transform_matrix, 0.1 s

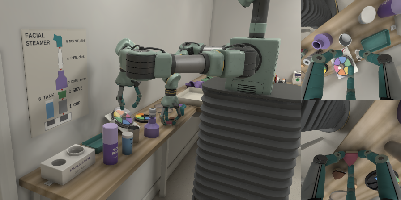R 397 -10 19, 0 -1 -100, 98 20 0, 39, tips 0 -26 147, 25 15 146, -24 15 146. L 487 270 169, 0 0 -100, -3 100 0, 48, tips 0 32 146, 28 -16 146, -27 -16 146. Base. Camera -87 1177 502, 43 -86 -28, -89 -46 4
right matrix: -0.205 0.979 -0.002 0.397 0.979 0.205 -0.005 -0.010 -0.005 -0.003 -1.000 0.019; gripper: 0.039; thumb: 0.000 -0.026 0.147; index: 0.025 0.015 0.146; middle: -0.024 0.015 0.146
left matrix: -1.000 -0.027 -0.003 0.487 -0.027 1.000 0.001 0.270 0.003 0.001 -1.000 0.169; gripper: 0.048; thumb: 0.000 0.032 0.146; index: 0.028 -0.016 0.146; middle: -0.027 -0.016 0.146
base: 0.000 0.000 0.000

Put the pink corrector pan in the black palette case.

right matrix: -0.179 0.984 -0.003 0.400 0.984 0.179 -0.006 -0.011 -0.006 -0.004 -1.000 0.044; gripper: 0.024; thumb: 0.000 -0.020 0.145; index: 0.020 0.011 0.144; middle: -0.019 0.010 0.144
left matrix: -1.000 -0.027 -0.004 0.487 -0.027 1.000 0.001 0.270 0.003 0.001 -1.000 0.169; middle: -0.027 -0.016 0.147
